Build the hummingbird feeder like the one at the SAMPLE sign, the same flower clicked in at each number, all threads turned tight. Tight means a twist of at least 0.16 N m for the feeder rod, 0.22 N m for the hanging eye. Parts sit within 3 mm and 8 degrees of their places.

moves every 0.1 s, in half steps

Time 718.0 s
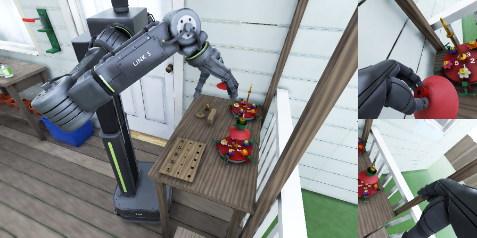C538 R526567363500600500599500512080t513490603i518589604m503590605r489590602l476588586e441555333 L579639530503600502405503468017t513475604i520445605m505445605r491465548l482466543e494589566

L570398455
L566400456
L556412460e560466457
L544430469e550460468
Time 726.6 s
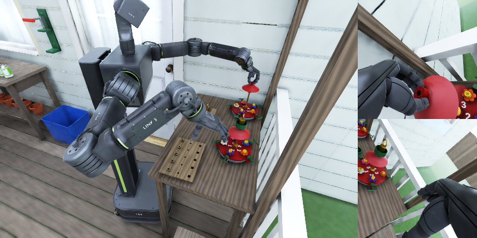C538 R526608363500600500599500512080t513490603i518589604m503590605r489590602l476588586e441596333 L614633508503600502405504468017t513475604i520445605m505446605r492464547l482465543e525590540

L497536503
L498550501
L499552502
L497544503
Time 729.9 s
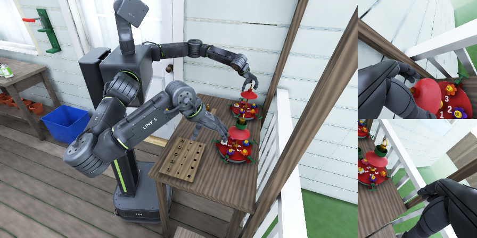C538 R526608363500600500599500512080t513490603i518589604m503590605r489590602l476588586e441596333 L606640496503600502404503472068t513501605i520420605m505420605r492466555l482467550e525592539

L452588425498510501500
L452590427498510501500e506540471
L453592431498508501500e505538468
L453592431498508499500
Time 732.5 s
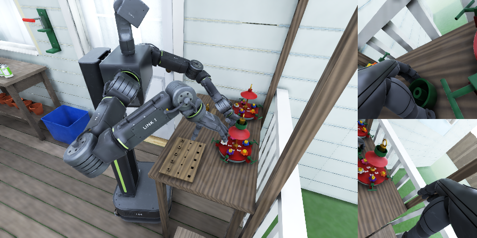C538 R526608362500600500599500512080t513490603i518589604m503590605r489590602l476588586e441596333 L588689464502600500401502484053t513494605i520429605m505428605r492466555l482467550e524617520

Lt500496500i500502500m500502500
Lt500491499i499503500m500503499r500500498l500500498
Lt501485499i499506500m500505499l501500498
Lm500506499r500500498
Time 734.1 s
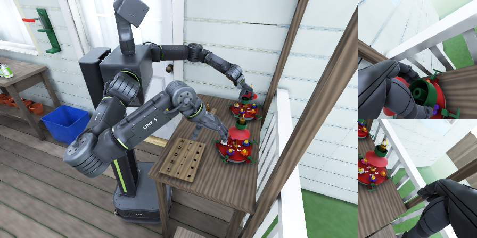C538 R526608363500600500599500512080t513490603i518589604m503590605r489590602l476588586e441596333 L602648488502600500401502484046t513490605i520432605m505432605r492465547l482466543e525596539

L540394573r499499499l500499500
L543398578
L543410578
L536448566
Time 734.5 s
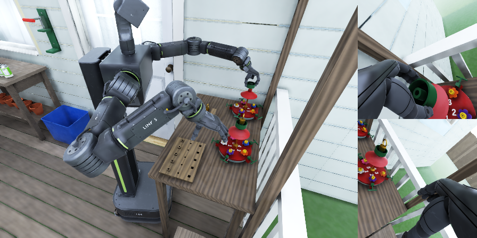C538 R526608363500600500599500512080t513490603i518589604m503590605r489590602l476588586e441596333 L610630501502600500401502484046t513490605i520432605m505432605r491464547l482465543e524588542

L524488548
L513508528
hold
hold
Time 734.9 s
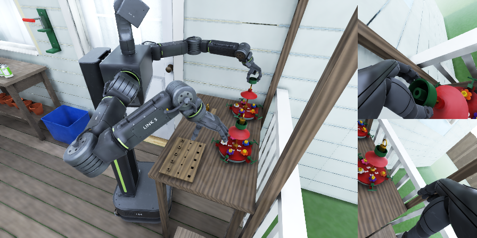C538 R526608363500600500599500512080t513490603i518589604m503590605r489590602l476588586e441596333 L614629508502600500401502484046t513490605i520432605m505432605r491464547l482465543e524588542

hold
hold
L492508498
L489518495
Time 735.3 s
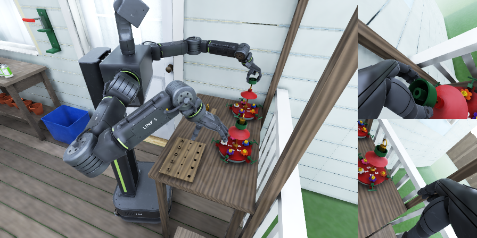C538 R526608363500600500599500512080t513490603i518589604m503590605r489590602l476588586e441596333 L613630507502600500401502484046t513490605i520432605m505432605r491464547l482465543e524588542

L490522497
L494518500
L498510501
hold
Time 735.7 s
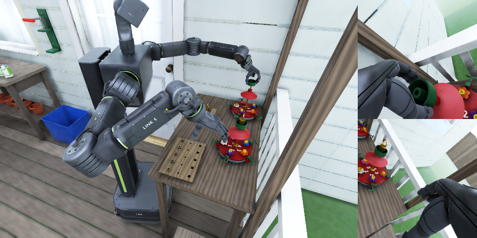C538 R526608363500600500599500512080t513490603i518589604m503590605r489590602l476588586e441596333 L613632507502600500401502484045t513490605i520432605m505432605r491464547l482465543e523590543

hold
hold
L498494501
L498484501
L498482501
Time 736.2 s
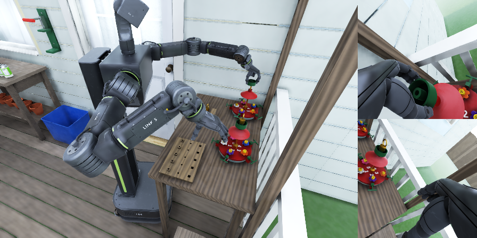C538 R526608363499600500599500512080t513490603i518589604m503590605r489590602l476588586e441596333 L613631507502600500401502484046t513490605i520432605m505432605r491464547l482465543e523589543

hold
hold
Lt502484498i499508499
hold
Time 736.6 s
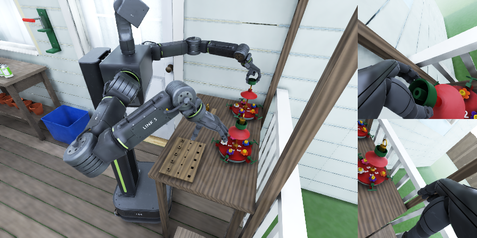C538 R526608363500600500599500512080t513490603i518589604m503590605r489590602l476588586e441596333 L613630507502600500401502484046t513490605i520432605m505432605r491464547l482465543e523589543

hold
L499506504e501494496
L499512504502500501500e502500494
L499516504e502506494
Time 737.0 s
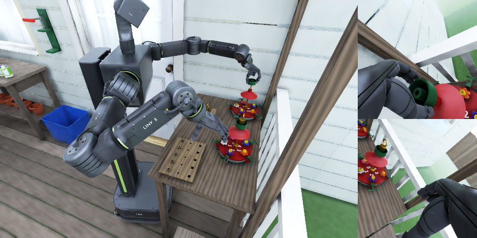C538 R526608363500600500599500512080t513490603i518589604m503590605r489590602l476588586e441596333 L613631507502600500401502484046t514490605i520432605m505432605r491464547l482465543e523588543

L498514501e499508498
L498508501
L497506503
hold
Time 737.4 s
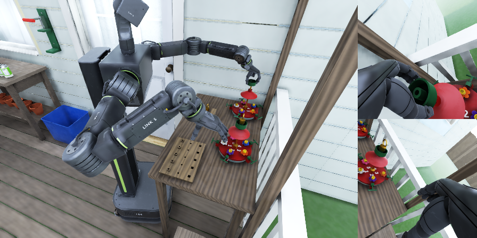C538 R526608363500600500599500512080t513490603i518589604m503590605r489590602l476588586e441596333 L613632507502600501401502484045t514490605i520432605m505432605r491464547l482465543e524589543

hold
L497494503
L497484503
L498484501
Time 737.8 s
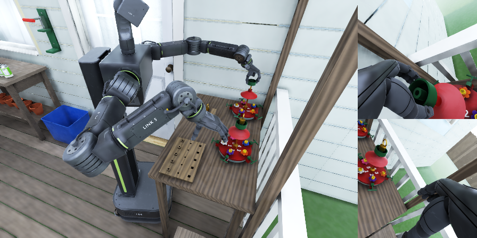C538 R526608363499600500599501512080t513490603i518589604m503590605r489590602l476588586e441596333 L613631507501600501401502484046t514490605i520432605m505432605r491464547l482465543e523589543

L498488501
hold
hold
hold
L499506504t500484497m500507498
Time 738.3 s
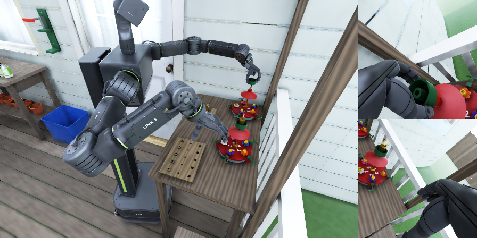C538 R526608363500600500599500512080t513490603i518589604m503590605r489590602l476588586e441596333 L613630507502600501401502484046t514490605i520432605m505432605r491464547l482465543e523588543

L499512504
L499514504
L499512502
L498508501
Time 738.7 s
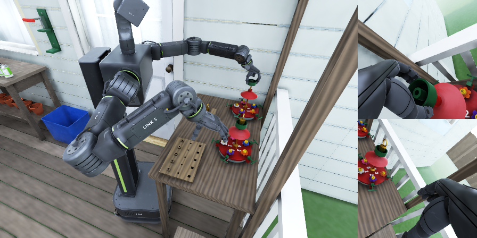C538 R526608363500600500599500512080t513490603i518589604m503590605r489590602l476588586e441596333 L613632507502600501401502484045t513490604i520433605m505432605r491464547l482465543e524589543

hold
hold
hold
L498492501
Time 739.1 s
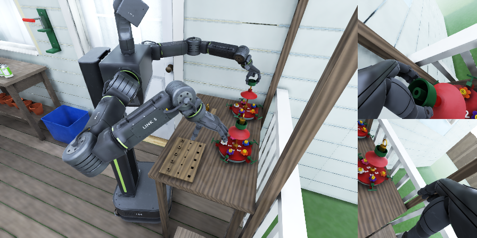C538 R526608363500600500599500512080t513490603i518589604m503590605r489590602l476588586e441596333 L613632507502600501401502484045t513490604i520432605m505432605r491464547l482465543e524589542

L498482501
L498482501
hold
hold
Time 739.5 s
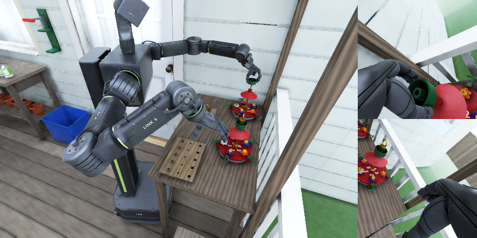C538 R526608363500600500599500512080t513490603i518589604m503590605r489590602l476588586e441596333 L613630507502600501401502484045t513490604i520432605m505432605r491464547l482465543e524588542

hold
hold
L498506501498500499500
L496512501496500499500
L496516501
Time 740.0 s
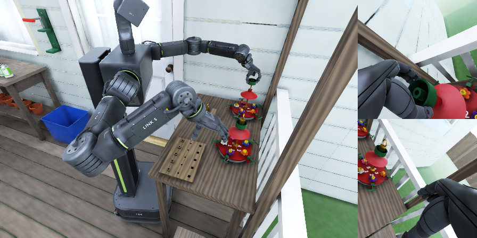C538 R526608363500600500599500512080t513490603i518589604m503590605r489590602l476588586e441596333 L613631507502600500401502484045t513490604i520432605m505432605r491464547l482465543e523589543

L496514501
L496510501
hold
L498506501
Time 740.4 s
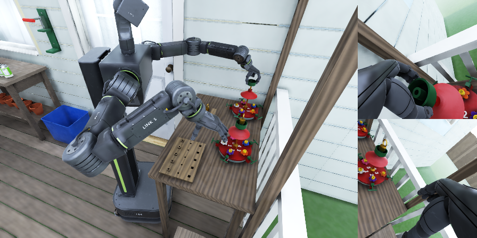C538 R526608363500600500599500512080t513490603i518589604m503590605r489590602l476588586e441596333 L613632507502600499401502484045t513490604i520432605m505432605r491464547l482465543e523590543

hold
hold
L498494501
L498484501
L498484501
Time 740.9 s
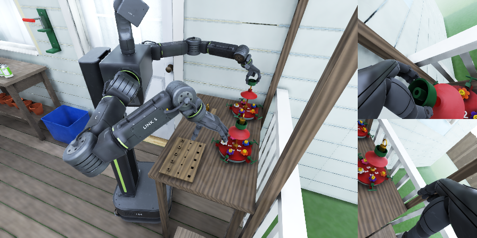C538 R526608363499600500599501512080t513490603i518589604m503590605r489590602l476588586e441596333 L613631507502600499401502484045t513490604i520432605m505432605r491464547l482465543e523589543

hold
hold
hold
hold
L499504504
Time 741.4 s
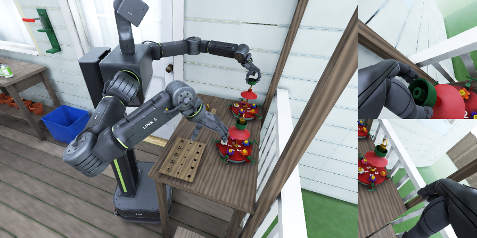C538 R526608363500600500599500512080t513490603i518589604m503590605r489590602l476588586e441596333 L613630507502600499401502484045t513490604i520432605m505432605r491464547l482465543e523589543

L499510504
L499514504
L498514501
hold
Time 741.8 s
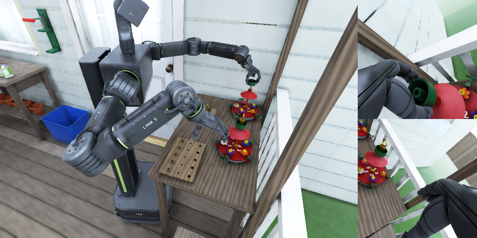C538 R526608363500600500599500512080t513490603i518589604m503590605r489590602l476588586e441596333 L613632507502600499401502484045t513490604i520432605m505432605r491464547l482465543e523590543

hold
L498506501
hold
hold
L498494501
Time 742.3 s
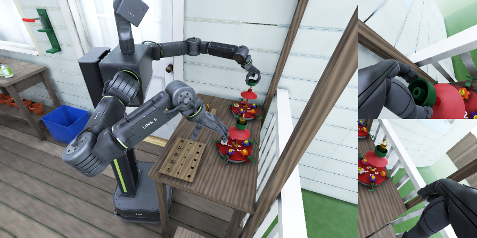C538 R526608363500600500599500512080t513490603i518589604m503590605r489590602l476588586e441596333 L613632507502600499401502484045t513490604i520432605m505432605r491464547l482465543e523590543

L498484501
L498484501
hold
L495494503
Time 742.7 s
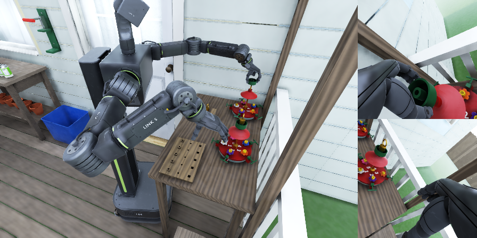C538 R526608363500600500599500512080t513490603i518589604m503590605r489590602l476588586e441596333 L613630507502600499401502484045t513490604i520432605m505432605r491464547l482465543e523589543

hold
hold
L501506502
L503512503
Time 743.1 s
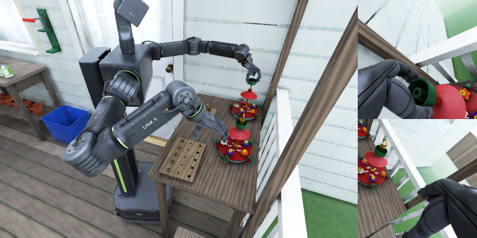C538 R526608363500600500599500512080t513490603i518589604m503590605r489590602l476588586e441596333 L613631507502600499401502484045t513490604i520432605m505432605r491464547l482465543e523589543

L503516503
L501514502
hold
L497502503
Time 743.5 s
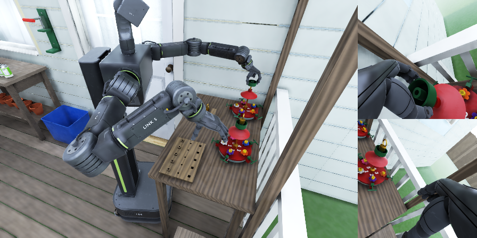C538 R526608363500600500599500512080t513490603i518589604m503590605r489590602l476588586e441596333 L614633507502600499401502484045t513490604i520432605m505432605r491464547l482465543e524590542

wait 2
Lt502484498
L498502501
L498520501e503504497
L498538501e499512498
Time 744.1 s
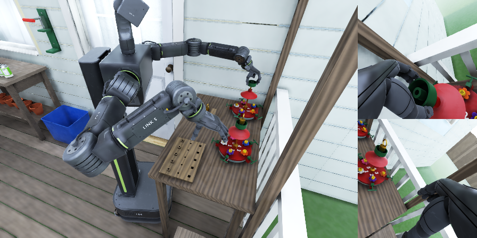C538 R526608363500600500599500512080t513490603i518589604m503590605r489590602l476588586e441596333 L614634507502600499401502484046t514490604i520432605m505432605r491464547l482465543e524591542

L498542501e499516498
L498536501
L498522501
hold
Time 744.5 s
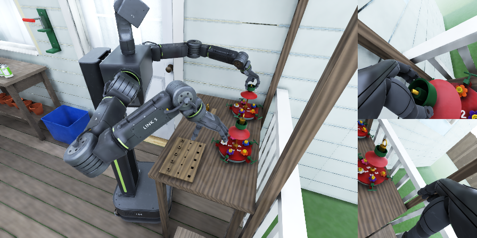C538 R526608363500600500599500512080t513490603i518589604m503590605r489590602l476588586e441596333 L614641507502600499401502484046t514490604i520432605m505432605r491464547l482465543e524593542

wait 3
Lt500492500i500504500m500504500
Lt500499500i500500501m500501500
Lt500501500i500499500m500499500
Lt500501500i500499500m500498500
Lt500502500i500498500m500498500
L497498503t500503500i500497500m500497500
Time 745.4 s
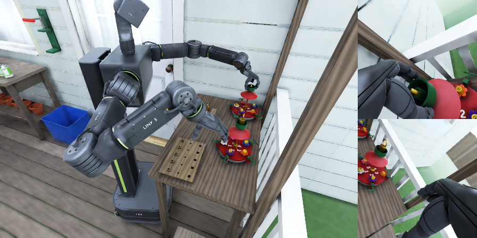C538 R526608363500600500599500512080t513490603i518589604m503590605r489590602l476588586e441596333 L614642507502600499401502484052t514493604i520429606m505429605r491464547l482465543e524593542

Lm500498500
Lr500502502l500500502
Lt499500500r500502505l500501503
L498498501r500501504l501503504
L498478501r500499504l501501504
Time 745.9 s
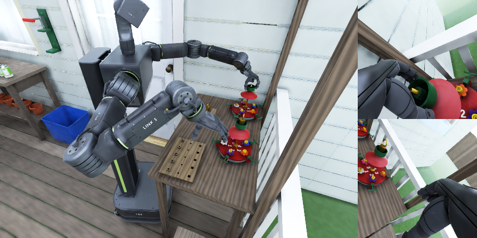C538 R526608363500600500599500512080t513490603i518589604m503590605r489590602l476588586e441596333 L614641507502600499401502484054t513494604i520428605m505428605r491466551l482466546e524593542

L498444501r500500504
L478426506500504500500r500500504l500500502
L441434513500510500500r500500502
L407472520499516502500r500500501l500500501e455484589
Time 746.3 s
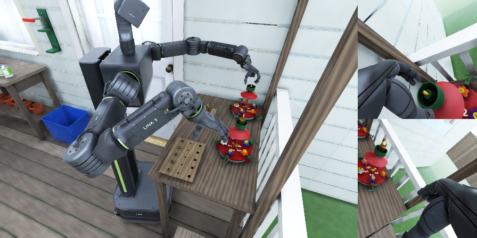C538 R526608362499600500599501512080t513490603i518589604m503590605r489590602l476588586e441596333 L610631508502600499401502487054t513494604i520428605m505428605r491466555l482467549e522589547

L390520524499518502500e444500597
L387560525499518502500e442520592
L390582524499518504500
L392590522501518504500
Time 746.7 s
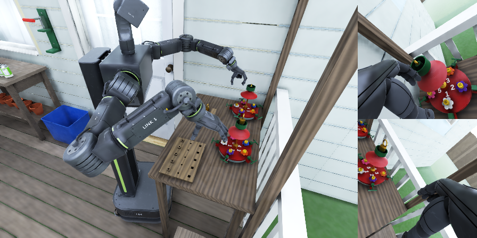C538 R526608363500600500599500512080t513490603i518589604m503590605r489590602l476588586e441596333 L591638512502600499400502497054t513494604i520428605m505428605r491466555l482467550e511591564

L393594520501518504500
L393594520499518504500
L393594520499518504500
L395594521499516502500
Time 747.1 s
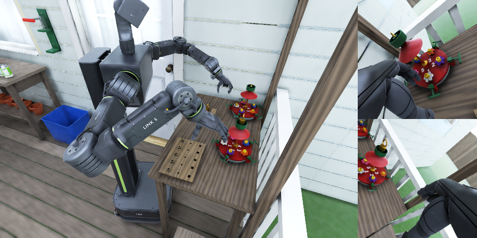C538 R526608363500600500599500512080t513490603i518589604m503590605r489590602l476588586e441596333 L572655516501600500400501508054t513494604i520428605m505428605r491466555l482467550e499598575

L395592521499516502500e442520538
L403584519499516502500
L417570516499514502500
L441550511499510502500
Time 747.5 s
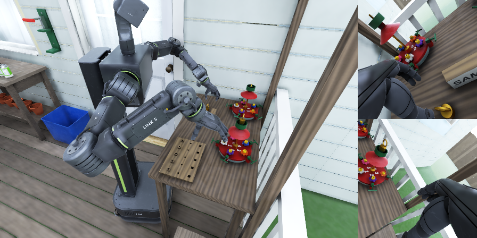C538 R526608363500600500599500512080t513490603i518589604m503590605r489590602l476588586e441596333 L555670519501600500402501518054t513494604i520428605m505428605r491466555l482467550e489601581

L467526506
hold
hold
hold
